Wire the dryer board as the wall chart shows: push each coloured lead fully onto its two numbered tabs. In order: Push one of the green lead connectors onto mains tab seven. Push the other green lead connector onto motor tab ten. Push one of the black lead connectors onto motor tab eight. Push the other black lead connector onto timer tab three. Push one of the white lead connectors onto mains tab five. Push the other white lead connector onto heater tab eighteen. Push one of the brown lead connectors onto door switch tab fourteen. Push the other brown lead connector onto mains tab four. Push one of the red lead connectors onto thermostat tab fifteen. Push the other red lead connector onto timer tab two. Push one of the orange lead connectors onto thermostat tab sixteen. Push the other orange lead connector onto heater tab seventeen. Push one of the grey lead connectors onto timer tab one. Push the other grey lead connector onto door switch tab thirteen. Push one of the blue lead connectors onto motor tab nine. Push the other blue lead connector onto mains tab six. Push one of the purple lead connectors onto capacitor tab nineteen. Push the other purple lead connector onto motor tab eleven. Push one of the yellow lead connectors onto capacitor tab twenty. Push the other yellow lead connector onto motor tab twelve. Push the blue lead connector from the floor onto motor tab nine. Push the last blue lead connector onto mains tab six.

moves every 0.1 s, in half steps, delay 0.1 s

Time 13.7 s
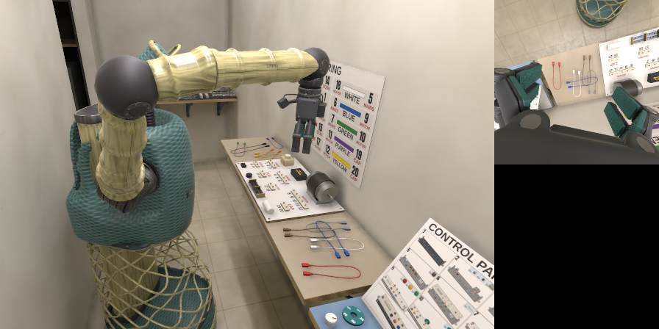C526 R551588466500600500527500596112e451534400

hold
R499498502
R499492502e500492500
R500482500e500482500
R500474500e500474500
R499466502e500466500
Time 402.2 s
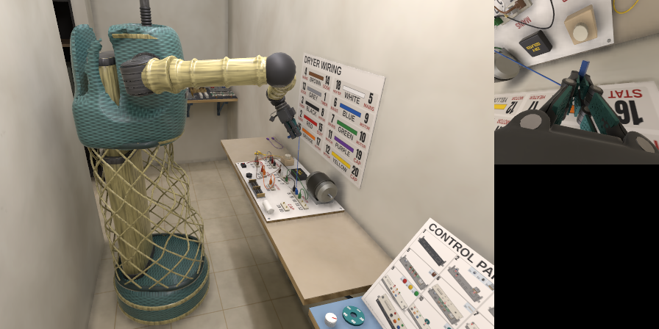C526 R573638627549585479540500592004e535544526

R465428602512534518500e502450597
R454428602512536518500e498456586
R441426601514538519500e494458585
R427422604516540518500e491458583
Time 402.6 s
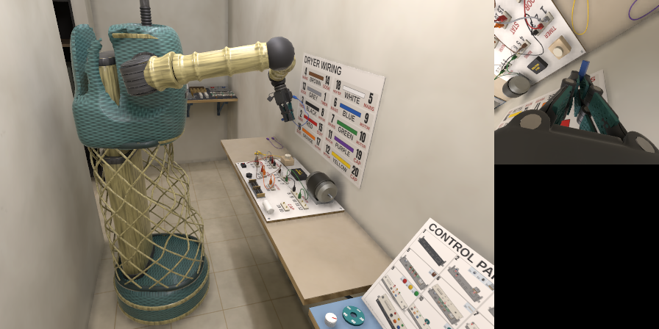C526 R564623649531592475563500578004e536533546

R412420608519542517500e487462575
R401420610520540515500e486466568
R400428596518534514500e486470557
R403436580517530512500e486468544
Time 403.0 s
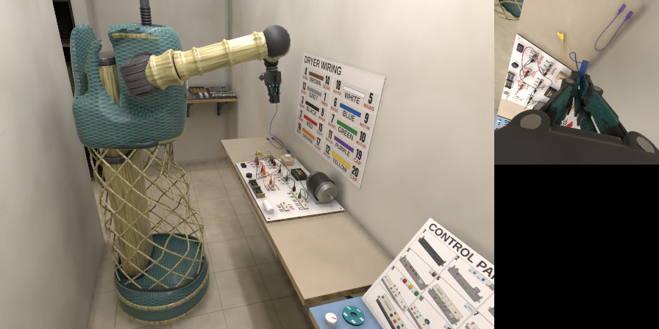C526 R545606672513597481583499556004e533525563

R406446566516526509500e486472538
R409452561514522508500e486474533
R414458554513520506500e485472530
R419462546511516505500e485472524
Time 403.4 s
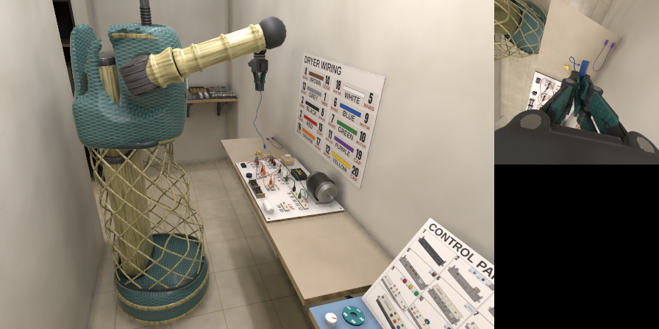C526 R525594686504599490592500539004e530518573

R428468536511514505500e485472520
R437472530509512504500e486474518
R449478524507510503500e487478514
R459484519507508503500e491482511
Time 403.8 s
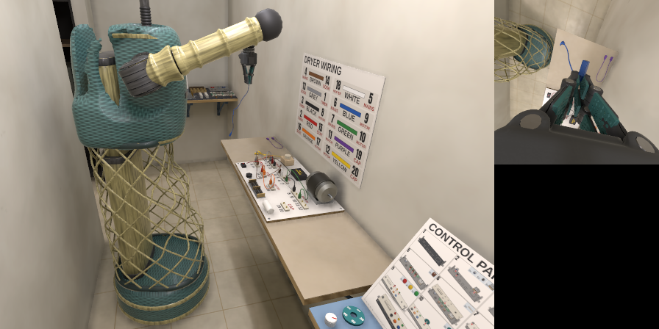C526 R510587694501600497596500530004e526511578

R468488514
R481490509504502502500
R491496505502502501500
hold
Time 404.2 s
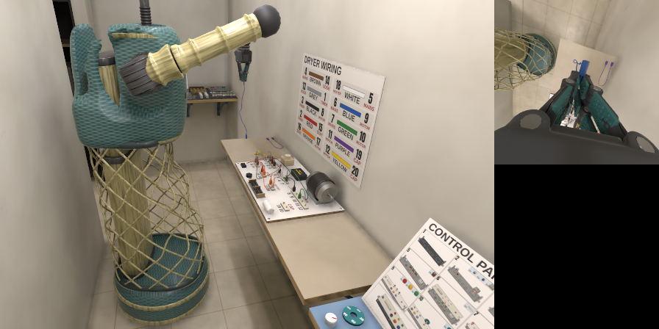C526 R503585697500600500596500526004e525508581

hold
hold
hold
R498500499500500500520
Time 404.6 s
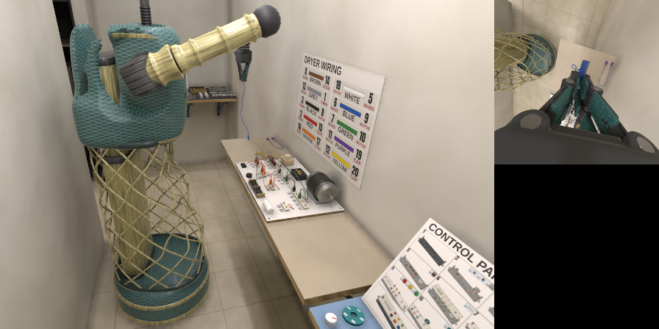C526 R504585697500600500597500526004e525508581

hold
hold
hold
R499498502
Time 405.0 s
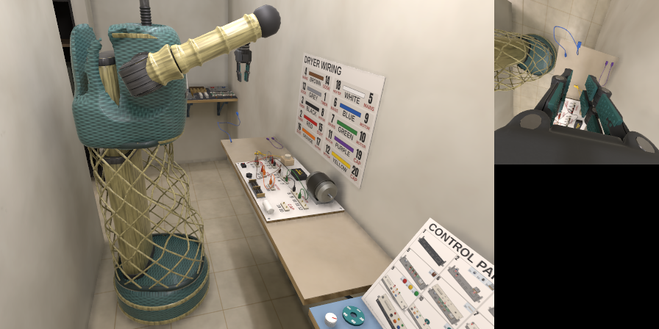C526 R503585697500600500597500526026e525508581

R498490510
R495478522
R488456538498500499500
R484436552493500497500
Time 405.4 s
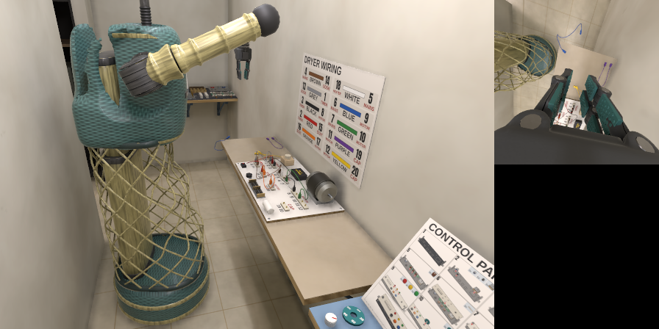C526 R503581701500600500597500526026e524507583

R493428558483500495500
R508444551475500493500
R532510531481500494500
R553582509
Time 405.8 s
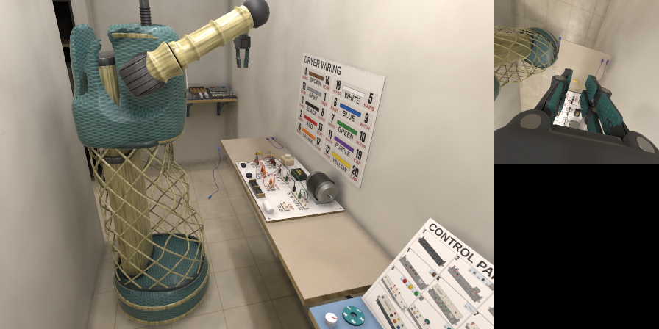C526 R503569712503599487597500526026e515501598

R566616493502500501500
R565620491
R559618495504500500500
R555620498505500498500
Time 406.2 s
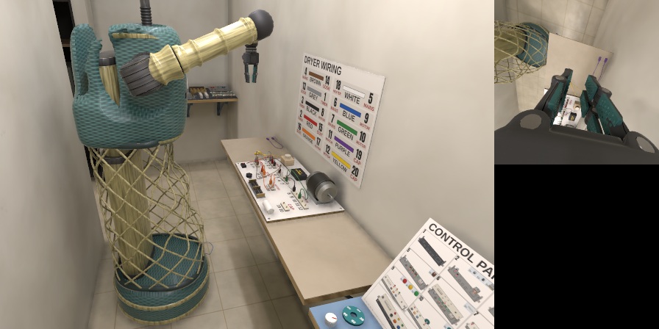C526 R516593711503599486597501526026e519512601

R559620495
R560622491504500500500
R552624490506500501500
R546626489506498501500
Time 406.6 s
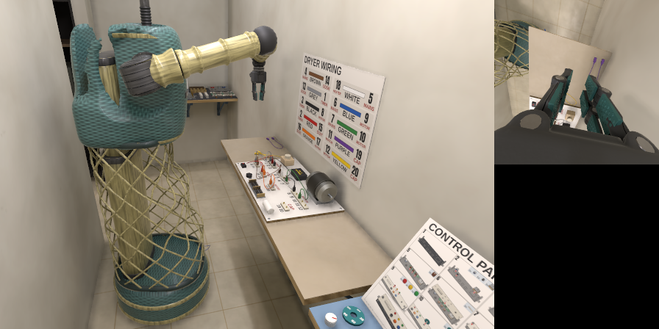C526 R529618710503599489597500526026e524527601

R540624489504498500500
R540626489504500500500
R541624491504500500500
R542624494504500500500
